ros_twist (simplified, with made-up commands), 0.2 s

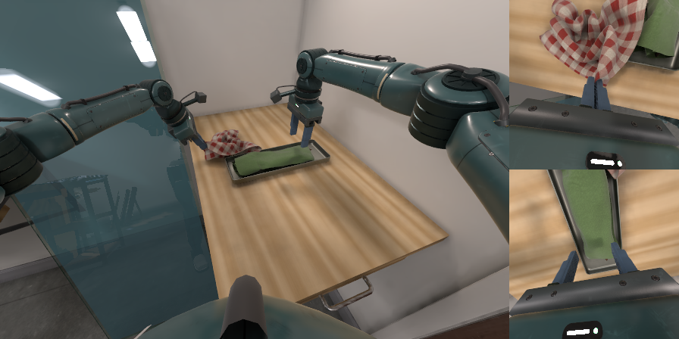R 635 -160 913, 2 1 -100, 95 30 2, 61. L 655 147 879, 26 -34 -90, -94 -29 -16, 3. Base. Head -2 42. Camera 113 -3 1251, 74 -3 -67, -4 -100 0

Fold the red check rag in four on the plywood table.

right_twist: {linear: {x: 0.000, y: 0.000, z: 0.000}, angular: {x: 0.00, y: 0.00, z: 0.00}}
right_gripper: {position: 0.061}
left_twist: {linear: {x: -0.001, y: 0.001, z: 0.013}, angular: {x: 0.00, y: -0.02, z: -0.02}}
left_gripper: {position: 0.000}
cmd_vel: {linear: {x: 0.000, y: 0.000}, angular: {z: 0.00}}
head: {pan: 0.00, tilt: 0.00}
